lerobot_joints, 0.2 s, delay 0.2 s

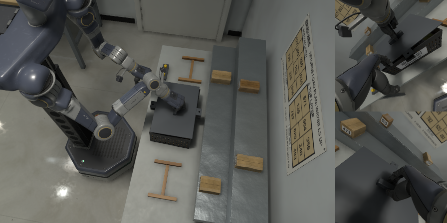R joints -2 38 -41 80 -2 -83 46, 560 0 154, 1 1 -100, 100 -5 1, 12, tips 14 31 124, 24 58 126, 5 59 125, -11 43 55, -22 42 50. L joints 54 11 -92 124 -13 -94 34, 383 83 171, 1 3 -100, -100 3 -1, 65, tips 15 -6 124, 24 -87 125, 6 -87 125, -10 -40 66, -21 -39 59. Torso joints 652. Base. Camera 621 -654 1312, -8 47 -88, 99 17 0
{"right_j1.pos": -2.3, "right_j2.pos": 38.1, "right_j3.pos": -41.2, "right_j4.pos": 80.3, "right_j5.pos": -1.5, "right_j6.pos": -82.6, "right_j7.pos": 45.7, "right_grip.pos": 13, "right_thumb_x.pos": 14.3, "right_thumb_y.pos": 31.4, "right_thumb_z.pos": 124.4, "right_index_x.pos": 24.2, "right_index_y.pos": 58.2, "right_index_z.pos": 126.0, "right_middle_x.pos": 5.4, "right_middle_y.pos": 59.4, "right_middle_z.pos": 125.0, "right_ring_x.pos": -10.5, "right_ring_y.pos": 43.2, "right_ring_z.pos": 55.5, "right_little_x.pos": -22.1, "right_little_y.pos": 42.0, "right_little_z.pos": 50.5, "left_j1.pos": 53.8, "left_j2.pos": 10.9, "left_j3.pos": -91.7, "left_j4.pos": 124.1, "left_j5.pos": -13.1, "left_j6.pos": -94.1, "left_j7.pos": 34.0, "left_grip.pos": 68, "left_thumb_x.pos": 14.8, "left_thumb_y.pos": -6.4, "left_thumb_z.pos": 124.4, "left_index_x.pos": 23.7, "left_index_y.pos": -86.6, "left_index_z.pos": 125.3, "left_middle_x.pos": 6.0, "left_middle_y.pos": -86.9, "left_middle_z.pos": 125.4, "left_ring_x.pos": -10.0, "left_ring_y.pos": -40.4, "left_ring_z.pos": 66.1, "left_little_x.pos": -21.5, "left_little_y.pos": -38.8, "left_little_z.pos": 59.3, "t1.pos": 651.9, "forward.pos": 0.0, "left.pos": 0.0, "turn_left.pos": 0.0}

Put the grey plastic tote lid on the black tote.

{"right_j1.pos": -2.9, "right_j2.pos": 38.2, "right_j3.pos": -40.8, "right_j4.pos": 79.5, "right_j5.pos": -2.2, "right_j6.pos": -82.8, "right_j7.pos": 47.8, "right_grip.pos": 0, "right_thumb_x.pos": 17.2, "right_thumb_y.pos": 55.0, "right_thumb_z.pos": 115.8, "right_index_x.pos": 21.3, "right_index_y.pos": 44.7, "right_index_z.pos": 120.6, "right_middle_x.pos": 5.6, "right_middle_y.pos": 50.0, "right_middle_z.pos": 120.8, "right_ring_x.pos": -10.7, "right_ring_y.pos": 43.5, "right_ring_z.pos": 55.3, "right_little_x.pos": -21.6, "right_little_y.pos": 41.6, "right_little_z.pos": 50.8, "left_j1.pos": 53.9, "left_j2.pos": 10.9, "left_j3.pos": -91.8, "left_j4.pos": 124.1, "left_j5.pos": -13.1, "left_j6.pos": -94.1, "left_j7.pos": 34.0, "left_grip.pos": 68, "left_thumb_x.pos": 14.7, "left_thumb_y.pos": -6.7, "left_thumb_z.pos": 124.4, "left_index_x.pos": 23.6, "left_index_y.pos": -86.0, "left_index_z.pos": 125.3, "left_middle_x.pos": 6.0, "left_middle_y.pos": -87.0, "left_middle_z.pos": 125.4, "left_ring_x.pos": -10.0, "left_ring_y.pos": -40.6, "left_ring_z.pos": 66.1, "left_little_x.pos": -21.0, "left_little_y.pos": -38.9, "left_little_z.pos": 58.7, "t1.pos": 652.0, "forward.pos": 0.1, "left.pos": 0.0, "turn_left.pos": 0.0}
